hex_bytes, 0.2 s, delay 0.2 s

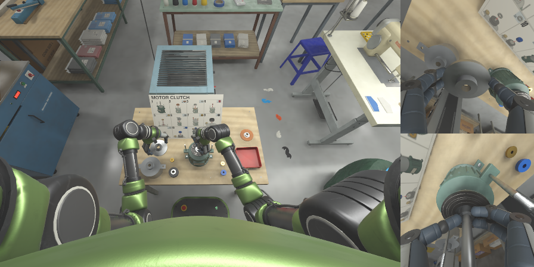R -7 834 329, -18 97 -18, 65 -2 -76, 15, tips 0 -18 127, 12 14 129, -12 15 131. L -219 777 319, 5 100 -7, 81 0 59, 74, tips 0 46 145, 12 -44 147, -12 -47 147. Base. Head 0 63. Camera 1714, 0 89 45, 100 0 0

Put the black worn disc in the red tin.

7E37FB72D8098B1724FF18007EC80980081E814800812813800800800800800800874800800800800800800800800800800800800800800
